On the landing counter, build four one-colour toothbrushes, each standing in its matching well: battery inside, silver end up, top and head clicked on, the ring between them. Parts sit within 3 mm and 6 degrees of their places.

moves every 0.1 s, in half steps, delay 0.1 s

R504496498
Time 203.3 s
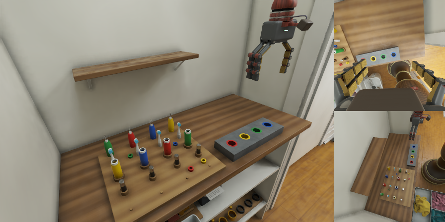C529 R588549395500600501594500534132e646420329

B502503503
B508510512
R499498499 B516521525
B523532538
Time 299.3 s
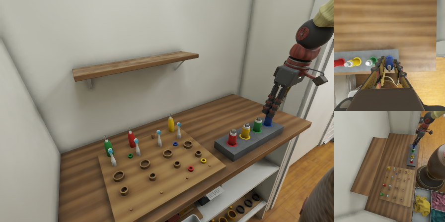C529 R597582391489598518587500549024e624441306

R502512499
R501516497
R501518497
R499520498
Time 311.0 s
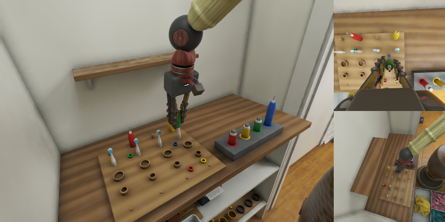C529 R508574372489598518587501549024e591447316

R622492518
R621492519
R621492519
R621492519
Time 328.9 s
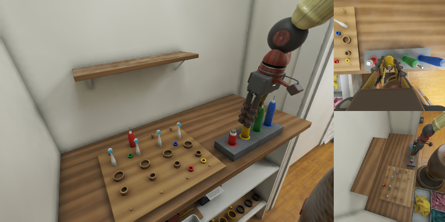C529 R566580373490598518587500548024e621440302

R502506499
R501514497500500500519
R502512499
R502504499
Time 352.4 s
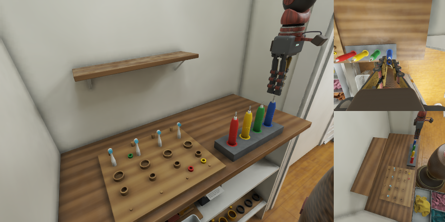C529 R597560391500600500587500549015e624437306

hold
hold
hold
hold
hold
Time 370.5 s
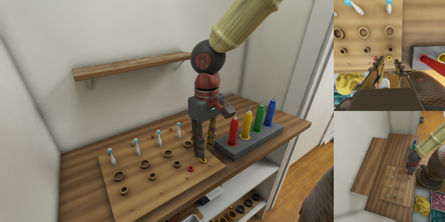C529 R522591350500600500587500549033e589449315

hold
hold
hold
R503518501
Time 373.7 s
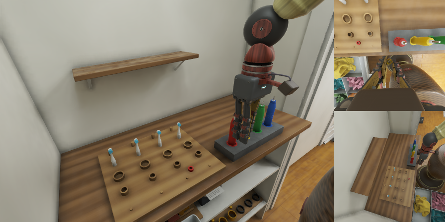C529 R554572349498600500587502549015e621438300

R568434576
R550440589
R533452591
R520466582
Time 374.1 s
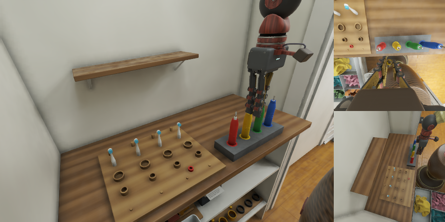C529 R565560365499600499587501549015e624437298

R513488558
R508504534
R505508515
hold
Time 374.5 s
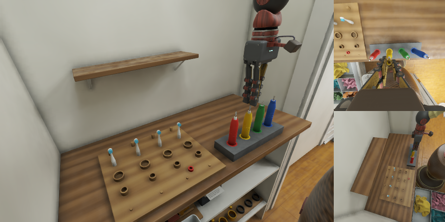C529 R566560374500600500587500549015e621437302

hold
hold
R500506500
R498514501
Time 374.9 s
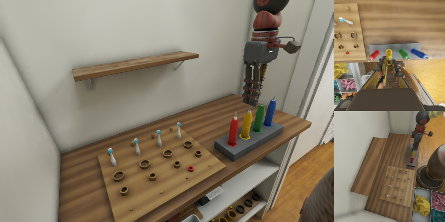C529 R566560374500600500587500549015e621437303

R500520500
R503518501
R504516500
R502514499
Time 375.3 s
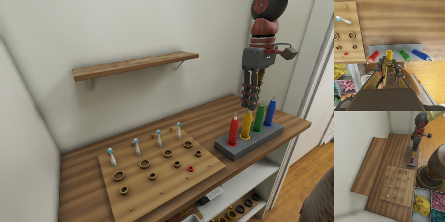C529 R566565374500600500587500549015e619438305

R502516499
R502514499
R504508500
hold
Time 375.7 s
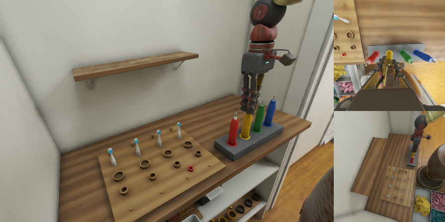C529 R566568374500600500587500549015e618438306

R502498499
hold
hold
hold
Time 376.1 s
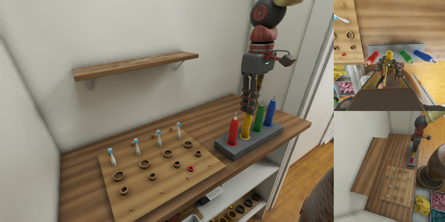C529 R566568374500600500587500549015e618438306

R504500500
R504502500500500500518
hold
R502500499
hold
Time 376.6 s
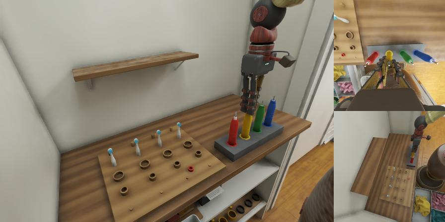C529 R566568374500600500587500549015e618439307

hold
hold
hold
hold
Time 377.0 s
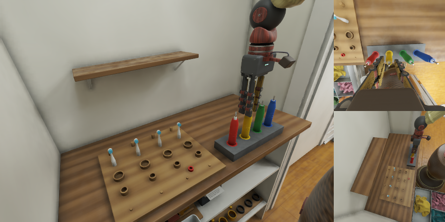C529 R566569374500600500587500549033e618439307

hold
hold
R503472501501500502493
R502446499
R500430496
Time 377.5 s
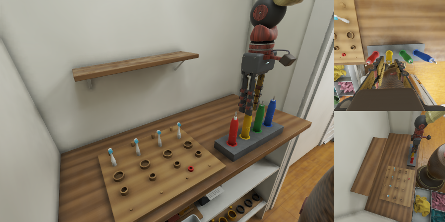C529 R566564374500600501587500549033e620438304

R497434488
R489446478497498499500
R481462467
R473484453499494498500
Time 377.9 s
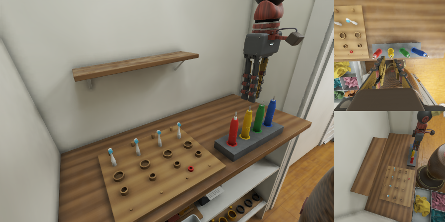C529 R563553369500600500587500550026e624436299

R461502443500492500500
R450522438498488501500
R441538438498486501500
R432552442498482501500
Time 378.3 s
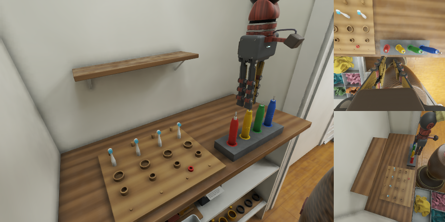C529 R553557358501600500583499556026e622437299

R427560447499480503500
R424562450499480503500
R424562455499480503500
R421560461499480503500
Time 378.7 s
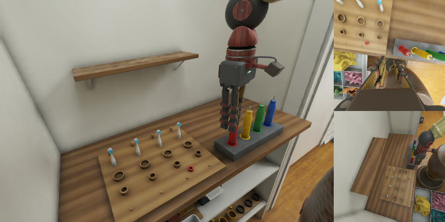C529 R535571347501600501573499568026e610439305

R417560467499480503500
R413558476499482503500
R414558484497486504500
R425552492497492504500
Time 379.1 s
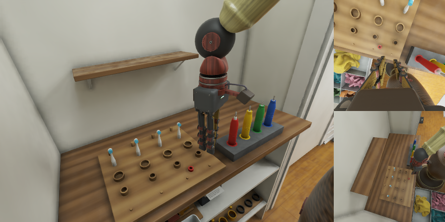C529 R518584342501600500565499576026e592445310

R441546498499496503500
R462536501
R482528500500498504500
R496516502
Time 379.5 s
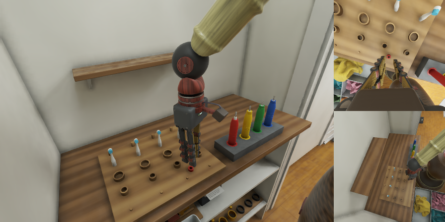C529 R510591342501600500564500577026e582450313

R501504502
hold
hold
R503518501
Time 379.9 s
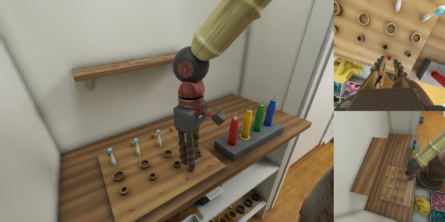C529 R510592342500600500564501577026e582451313

R504536500
R504544500
R503530501
R503516501
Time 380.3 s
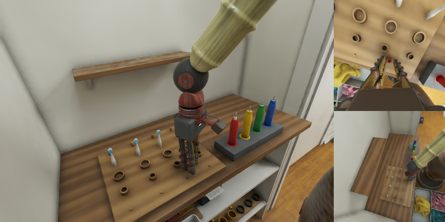C529 R510599342500600500564500577026e578454315

hold
hold
R502496499500500500474
hold
hold
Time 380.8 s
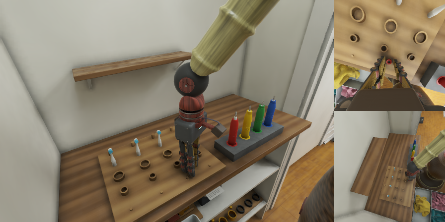C529 R510600342500600500564500577026e577454315

hold
hold
hold
hold
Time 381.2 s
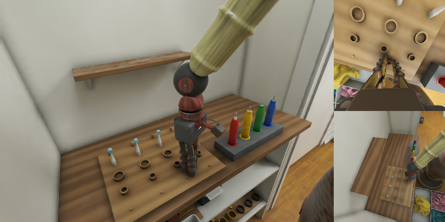C529 R510600342500600500564500577016e577454315

hold
hold
hold
R508476503
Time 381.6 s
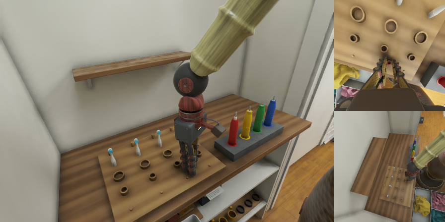C529 R510600342500600500564500577015e577454315

R517454507500502500500
R537432520500506500500
R557426530500510500500
R569422537500516500500
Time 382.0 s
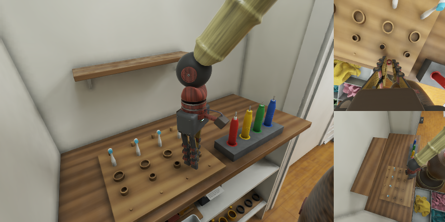C529 R517589346499600500566501575015e587448313

R573422540502522499500
R573424540501526497500
R573422540501528497500
R574422542501528497500
